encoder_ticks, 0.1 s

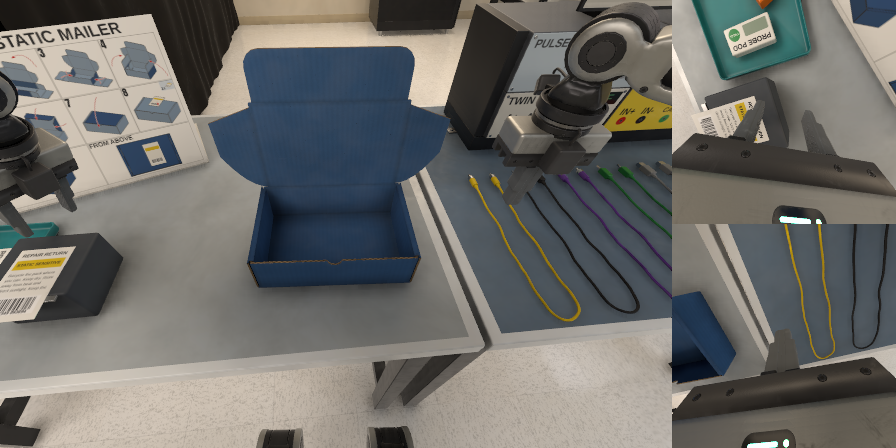R joints 91 60 -89 104 91 -92 44, 436 -282 121, 0 0 -100, 0 -100 0, 0. L joints 94 72 -97 103 74 -96 96, 418 434 109, 0 32 -95, 90 -40 -13, 53. Torso joints 385. Base. Head -1 50. Camera 117 -1 434, 65 -1 -76, -2 -100 0
3080,2728,1037,3233,3083,1004,2551,0,3115,2867,945,3223,2893,955,3135,53,385,0,0,2048,2037,2614

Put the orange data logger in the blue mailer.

3081,2727,1037,3233,3083,1004,2552,0,3098,2895,952,3138,2850,957,3165,60,385,0,0,2048,2036,2614
